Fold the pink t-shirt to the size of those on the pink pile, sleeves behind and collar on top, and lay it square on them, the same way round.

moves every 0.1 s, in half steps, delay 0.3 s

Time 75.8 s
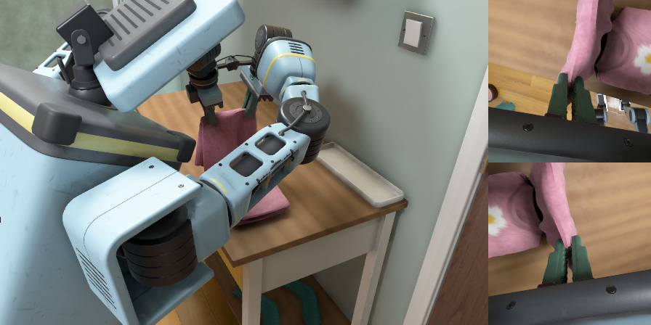C531 R503615506472594519460471587008e528585422 L479615495503594533540529413007e413565519

R512520471 L514520471
R514520471e528512468 L514520471e529500484
R514518471 L514518471502500500500
R514516469502500500500 L514516469
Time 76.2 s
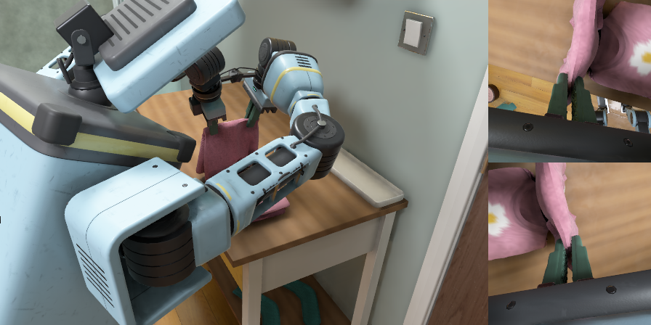C531 R505620502470593522460467585008e534590416 L481620491502593536540533414007e419567517

R514516467 L515516465
R517518465 L515518465
R517518465 L517518465
R516518467 L516516467
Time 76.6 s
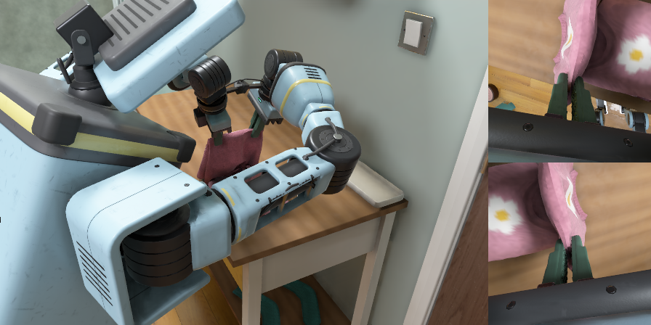C531 R508624495470593523460466585008e540593410 L484624484502593538540534415007e425567513

R514518467 L514516467
R514518467 L514520467
R514520469 L514522469
R514524471e517508465 L514522469
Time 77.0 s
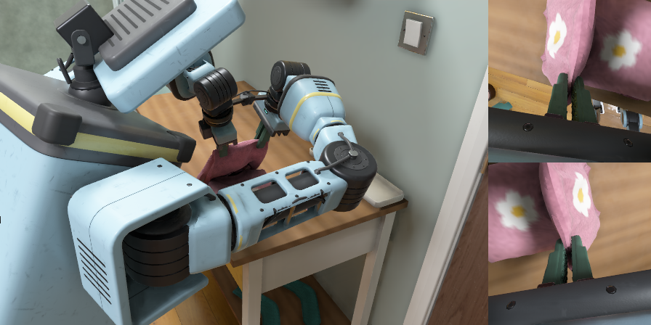C531 R512628487470592523460466585008e546596402 L488628477502593538540534415007e432569509

R514526471 L514524469e526506478
R514526471 L512526471
R512526471 L512528473
R512528473 L514530471
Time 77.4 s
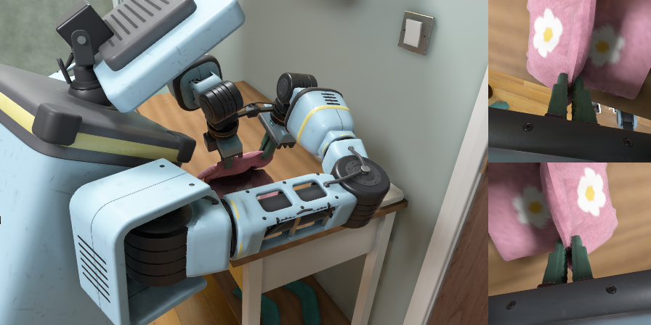C531 R515633481470592523460466585008e549599395 L491633470501593538540534415007e438572505

R514528473 L514528471
R514530473 L512528473
R512530473 L510530475
R510530475 L512530475
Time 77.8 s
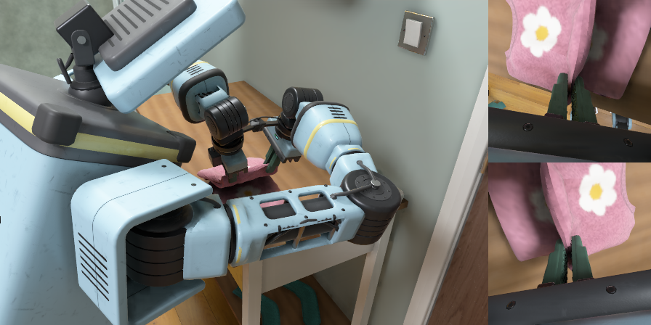C531 R518639474470592523460466585008e552602388 L494639463501593538540534415007e444574500

R510528477 L512528477
R512526479 L510526477
R509522481 L510520479
R507516482 L507516482
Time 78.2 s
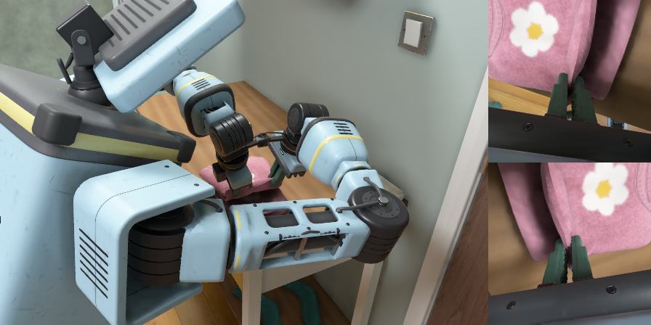C531 R520645468470592523460466585008e553606381 L496645458501593538540534415007e449579495

R505512486 L505512488
R505510490 L503508492
L502506494
hold
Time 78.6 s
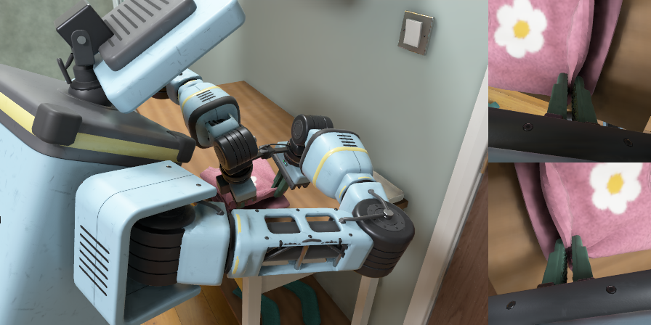C531 R522650464470592524460465585008e554608377 L498650453501592538540534415007e452582491

hold
hold
R500506498498500500500
R502504496 L500504496
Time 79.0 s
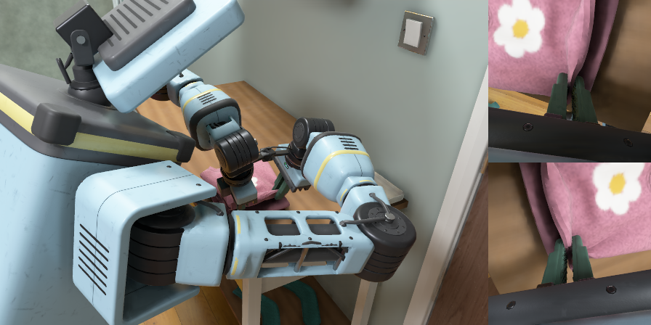C531 R523650464469592524460465585009e554609375 L499650453501592539540535415008e453582490

R502502494 L502502494
R502500494 L503498492
R505498492 L505498490
R507498490 L505498488
R505498490 L505498490
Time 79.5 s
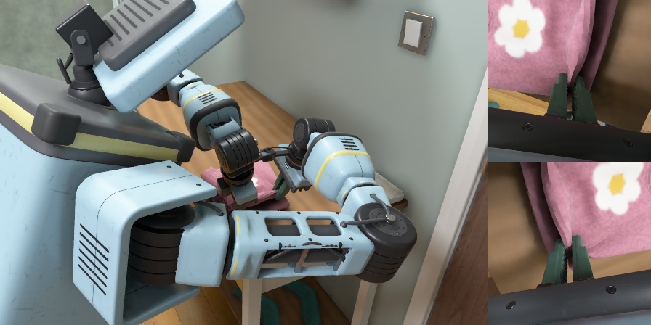C531 R523650463469592524460465585008e555609375 L499650452501592539540535415007e453582490

R505498490500500500508 L505498492500500500509e505492490
R505500492 L504500494
R505500492498500500513 L505498492498500500517
R503496492496500498500 L503498492496500498500
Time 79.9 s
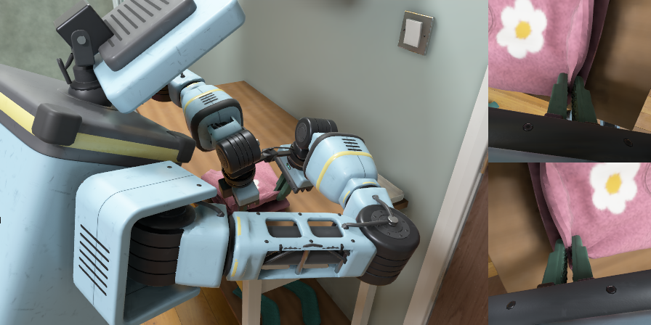C531 R524649461469592524460465585008e555608373 L500649450501592538540534415007e454582489

R505496492496500498510 L503496490496500498510
R505496490496500498500 L505496490496500498500
R505494490494500498510 L505496490494500498510
R505494490492500497500 L505494490492500497500
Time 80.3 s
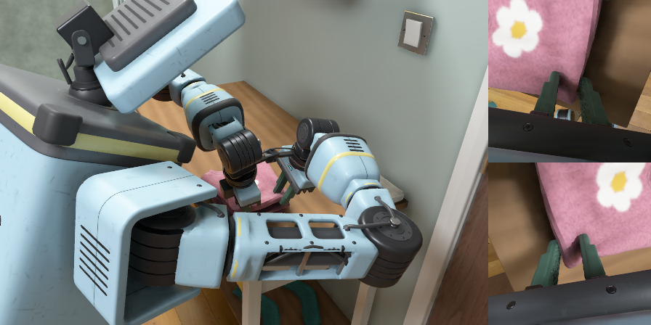C531 R525649459470593522460467585033e555608372 L500649448502593537540533414033e454581488

R505492492492500497500 L505492492492500497500
R502488494494500498500 L502488494494500498500
R502482496494500498500e501480508 L500482494494500498500
R502474498492500495500 L498472496492500495500
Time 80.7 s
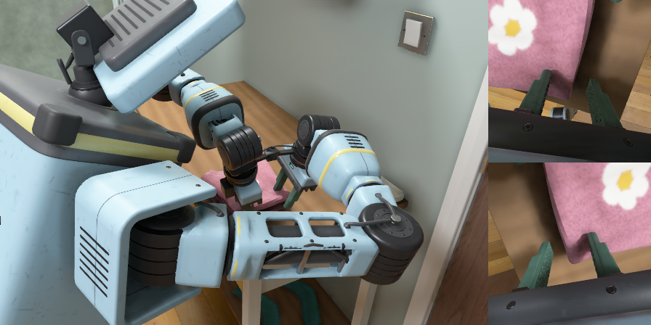C531 R526648457472594518460471587046e555607372 L502648446504595532540528413046e454581488

R504466500490500495500 L498466498490500495500
R504462502490500495500 L496462500490500495500
R505458508490500495500 L492460503490500495500
R503456514490500495500 L487458507490500495500
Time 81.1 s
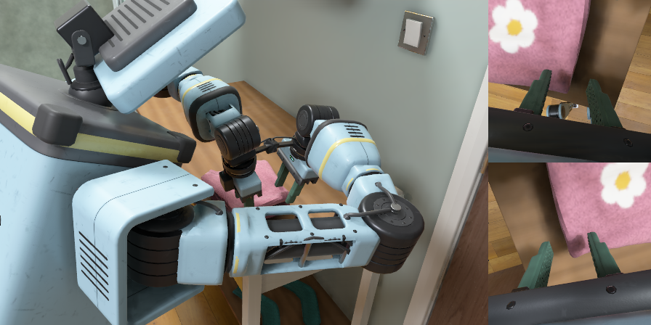C531 R526643456475596513459477588046e556603374 L502643445506596527541522412046e453580490

R500458522490500495500 L483458515492500497500
R500464528492500495500 L478464520492500497500e472480528
R500472532492500497500 L476472522492500497500
R497480536492500497500 L474478524494500498500
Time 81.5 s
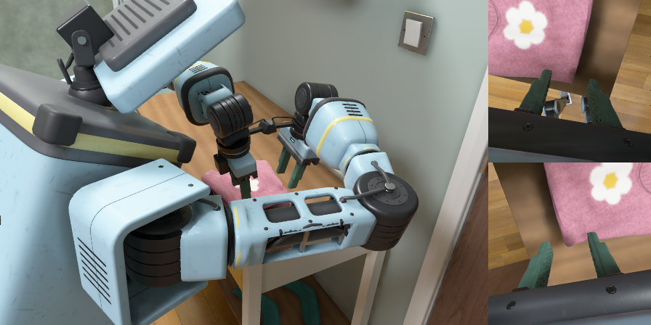C531 R527634459478597506458485590046e555597380 L499634446510597520542514410046e449577495

R495486542494500498500 L472486528494500498500
R493490544496500498500 L471490534494500498500
R493494540496500498500 L474494532
R494496532 L480496525498500500500
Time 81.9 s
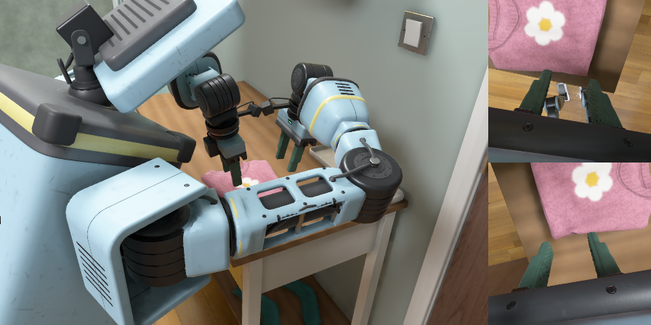C531 R527628466480598500458491590046e551592391 L494628451512598515542509410046e442574502

R497498518498500498500 L489498515498498500500
R500500506 L496500506
L500502500500500500500
hold
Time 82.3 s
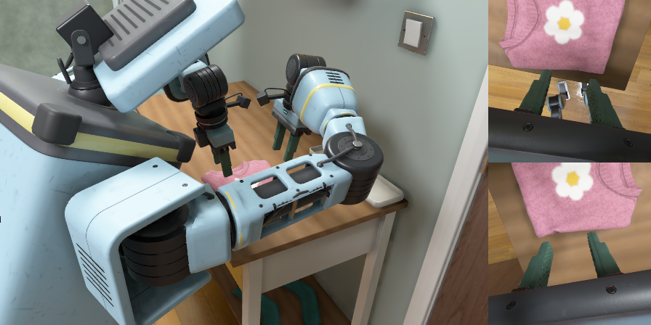C531 R525627474481598498458494590046e546590400 L489627457513598512542506409046e434575510

L500500500
R502502504 L496502504
R503506512 L490504505
R504512522500500498497e489494519 L481512509498500502497
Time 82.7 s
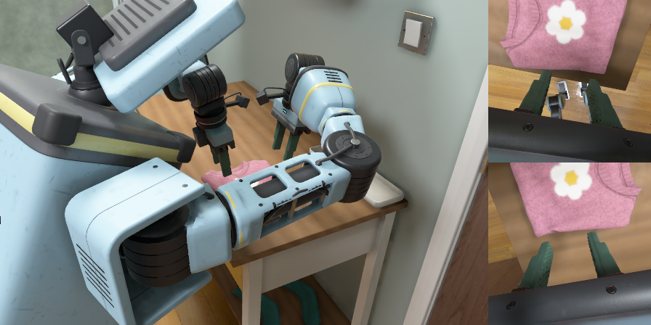C531 R525627474482598497458495590046e546590402 L489627457513598512542505409046e433575510

R506520533498500496500 L469520516496500502500
R507524541498500494500 L460526519494500502500
R509530545498500494500 L456528521494500502500
R509530545498500494500 L460530521494500502497
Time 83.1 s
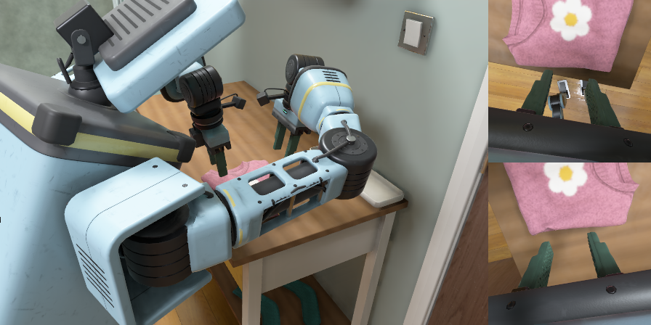C531 R526628478483598497458495591043e544590404 L485628459513599511542505409043e431576512

R507530539498500494500 L464530519496500502500
R504530532 L473530518496500502500e466514520
R502532524500500496497 L481532517
R499532520 L487532513
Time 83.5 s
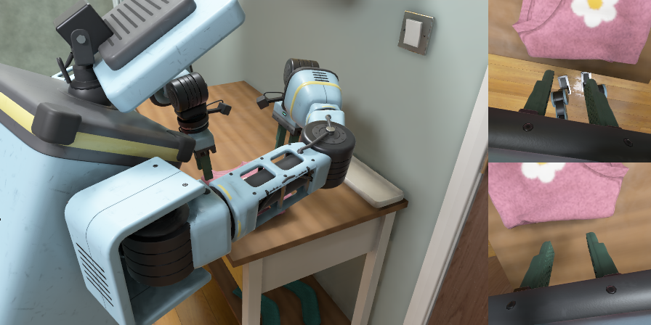C531 R528635487486599495458499591043e538591412 L477635463512599507542501409040e423581519

R495532516 L493534512
R495534512 L495534512
R495534508 L497532510
R496530506 L497530508
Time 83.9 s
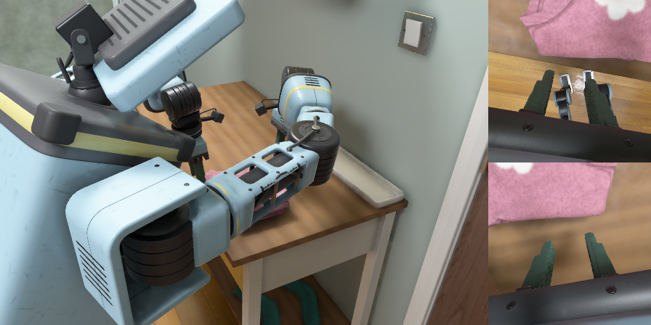C531 R528642492489599495458500591040e533593418 L472642467511599505542500409040e417585522

R496524504 L498524506
R496518502 L500518504
R494512500 L504512502
R492508497 L506508502
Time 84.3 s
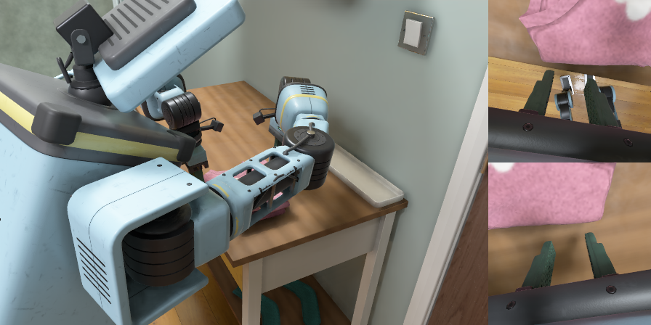C531 R527649494489599495458500591040e531597420 L472649469511599505542500409040e415589523

R492506495 L508506503
R494504496 L510504505
R494502496 L510502505
R492500495 L508500503
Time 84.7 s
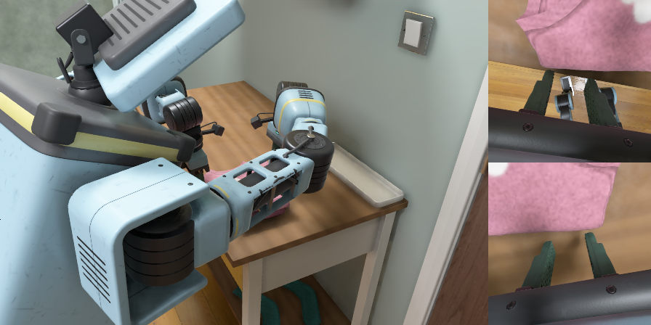C531 R526651494489599495458500591040e531599420 L473651469511599505542500409040e415591523

R490500497 L508500503
R490500497 L508500505
R492500497e504494496 L510500505
R492500495 L510500505
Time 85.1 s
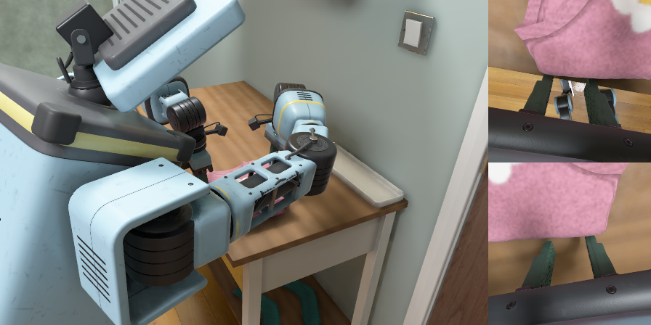C531 R524652493489599495458500591040e532599419 L475652470511599505542500409040e416592523

R492498495 L510500505
R492498495 L510498505
R492500495 L510500505
R492502495 L510500505
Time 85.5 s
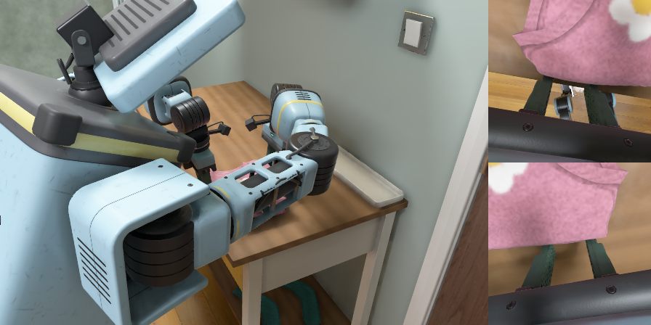C531 R522652492489599495458500591040e533599418 L477652471511599505542500409040e417592523

R492500497 L512500505
R490500497 L512500505
R490500495 L510500505
R494500496 L508500503
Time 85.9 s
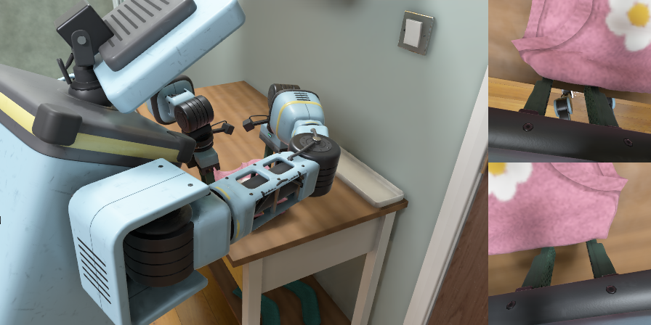C531 R521652491489599495458500591040e534599417 L479652472511599505542500409040e417592522

R496500498 L506500502
hold
hold
hold
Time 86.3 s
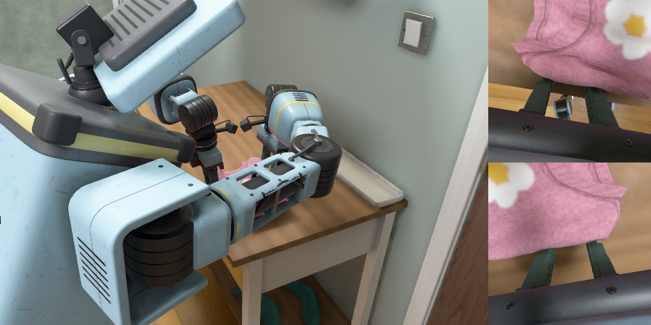C531 R519651491489599495458500591040e534599417 L481652473511599505542500409040e418592522

hold
R502500502 L498500500
R504500502 L494500498e498492500
R506500504 L492500497
R510500505 L492500495
R512500505 L488500495
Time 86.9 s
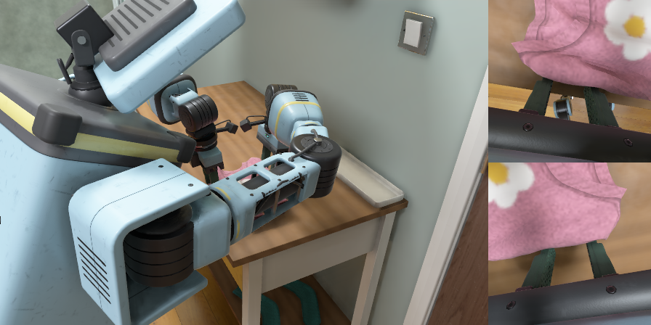C531 R519652491489599495458500591040e534599417 L481652473511599505542500409040e418592522

R514496505 L486496493
R514494505 L486494493
R518490505 L485490491
R519484507 L483482491
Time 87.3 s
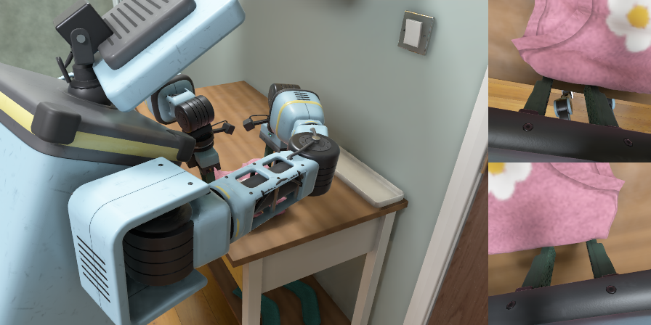C531 R521651492489599495458500591040e533599418 L478651472511599505542500409040e417591522

R516476505 L489476491
R510470499 L497472490
R509462493 L503464486
R509456487 L505456484
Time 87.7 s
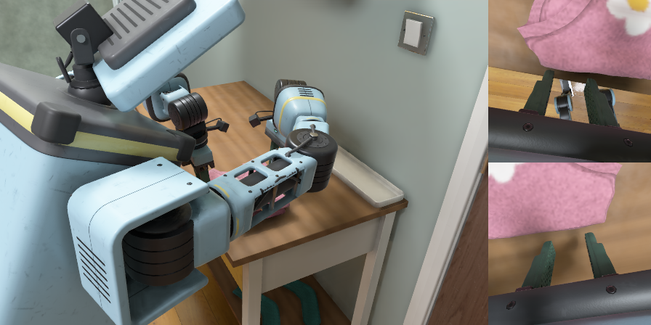C531 R525649493489599495458500591040e532597419 L475648470512599505542500409040e416590523

R509452483 L507452484
R509452481 L507450482e515466489
R508454479e515474485 L509452481e521464488
R508456479500500500503e515474481 L512456479500500502503
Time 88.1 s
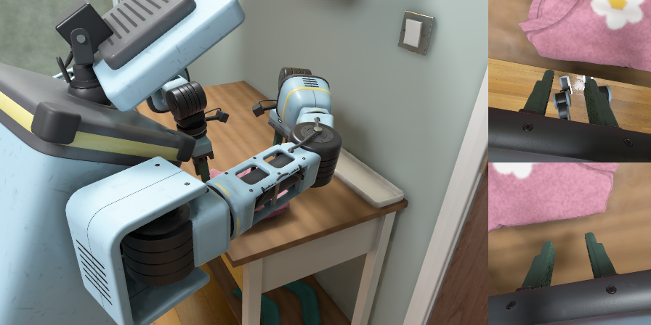C531 R527640491489599495458500591040e533594417 L476640467511599505542500409040e418586522

R504458476e515478481 L516460479
R504462474e515484481 L517462481
R504464476e513484483 L517466483
R502472478500500502503e513486481 L515472485500500500503
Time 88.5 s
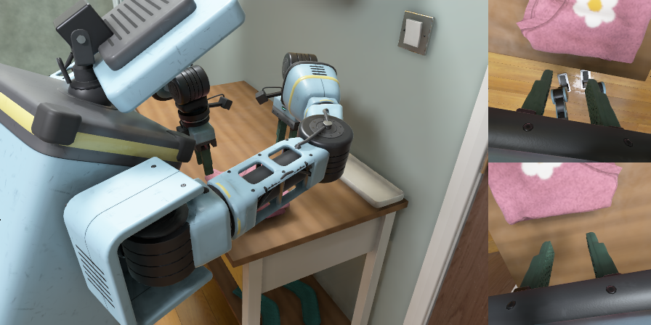C531 R529630486489599495458500591043e537588414 L478630463511599505542500409043e422579519

R501480484e509488489 L513480489
R501488490e504496494 L509488493
R500494496 L504494498
R500502498 L500500500
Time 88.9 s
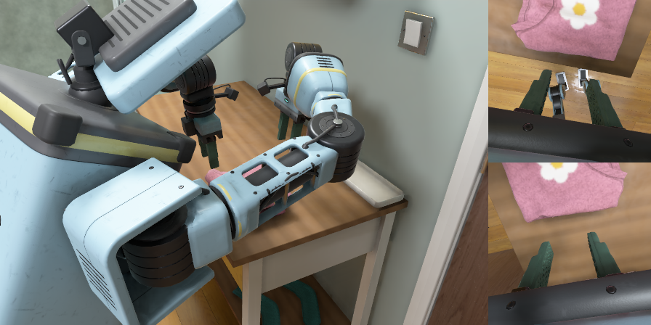C531 R529623481488599495458499591046e540585409 L481623459510599505542500409046e426575515

hold
hold
R500496500500500500505 L500496500500500500504
R502490502500500500517 L498492500500500500517
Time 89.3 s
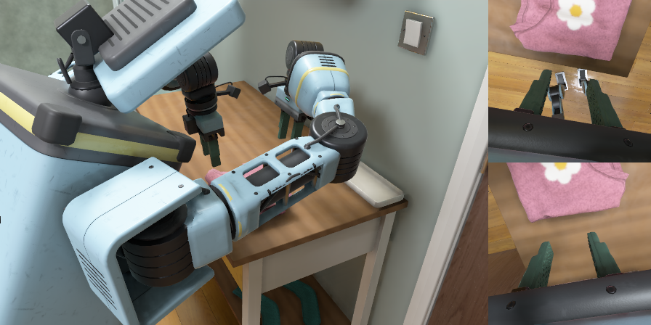C531 R529622480488599495458499591046e541584408 L482622459511599505542500409046e427574514

R504484502 L496484498
R504478502500500500532 L494478498500500500515
R504474502e494474504 L494474498
R506472502500500500540e492466501 L496472498500500500516e498488498
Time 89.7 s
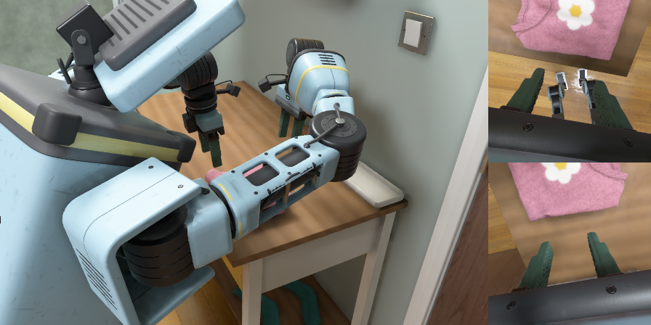C531 R530620481488599495458499591046e541584408 L482620459511599505542500409063e427573514

R506472502500500498527e492472503 L496472498e496486498
R506474502500500500525e492482505 L494472498500500500513e492482499
R506472502500500500500 L494472498
R504474502500500500505 L496476498500500500505
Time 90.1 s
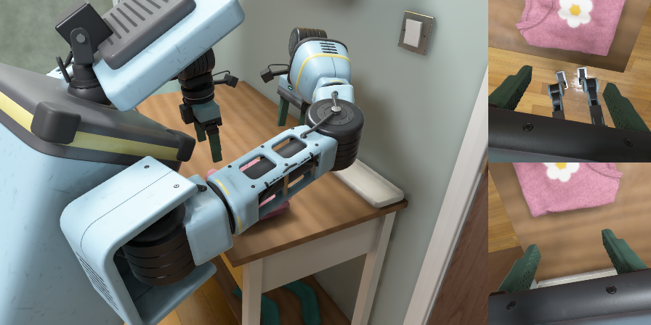C531 R531614481488599495458499591087e539579409 L481615458511599505542500409093e427570514

R504484502 L496484498
R502490500 L498488500
R500494500
R500498500 L500498500
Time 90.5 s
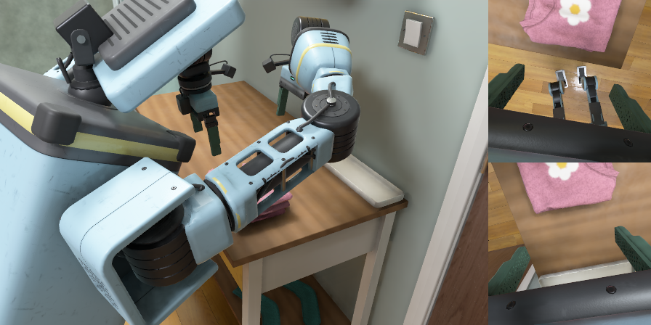C531 R532609482488599495458499591110e538575410 L480609458511599505542500409110e426567513

hold
hold
hold
hold
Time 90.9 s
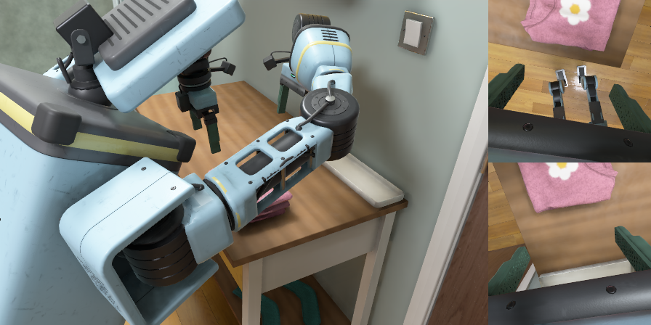C531 R532608482488599495457499590110e537575410 L480608458511599505542500409110e425566513

hold
hold
hold
hold
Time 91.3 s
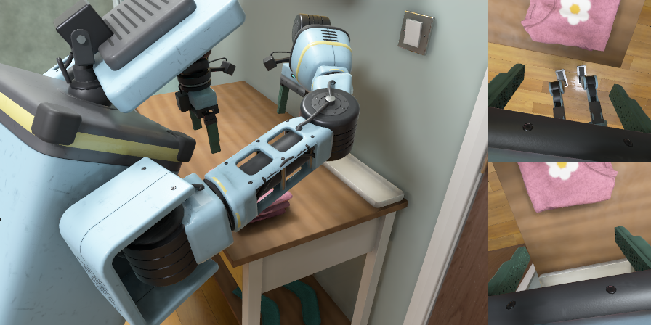C531 R532608482488599495457499591110e537575410 L480608458511599505542500409110e425566513

hold
hold
hold
hold
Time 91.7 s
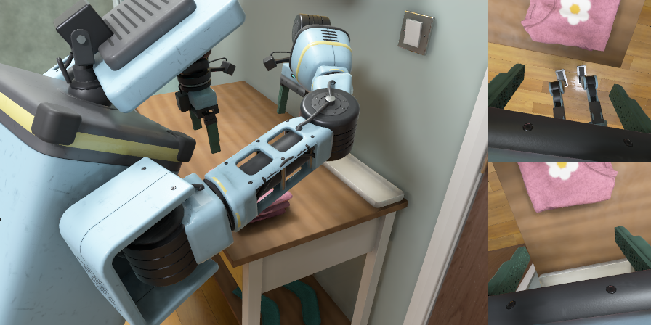C531 R532608482488599495457499591110e537575410 L480608458511599505542500409110e425566513

done
